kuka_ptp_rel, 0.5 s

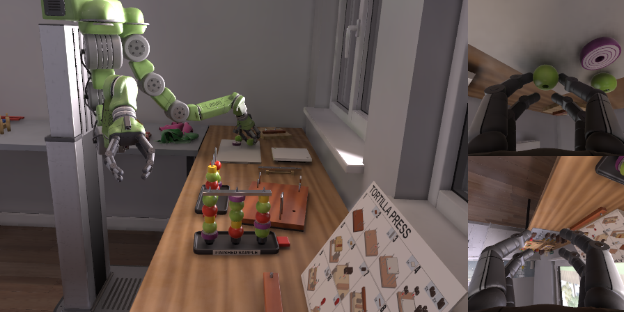R joints 63 -23 50 109 139 114 56, 274 -608 248, 26 -64 -72, 93 38 0, 44, tips 18 -30 147, 18 30 147, -18 30 146, -18 -30 147. L joints 27 24 6 72 144 85 85, 608 520 51, 36 39 -85, -73 69 1, 36, tips 19 25 147, 18 -27 147, -18 -17 144, -18 17 144. Torso joints 732. Base. Camera 537 -1549 585, -1 96 -29, 100 2 2

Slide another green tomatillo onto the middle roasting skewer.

R: PTP_REL {A1 -0.05, A2 0.00, A3 0.02, A4 0.00, A5 -0.05, A6 0.02, A7 0.01}
R: GRIP(44.3)
L: PTP_REL {A1 -5.89, A2 -10.51, A3 10.53, A4 15.85, A5 -7.96, A6 20.67, A7 -11.73}
L: GRIP(21.0)
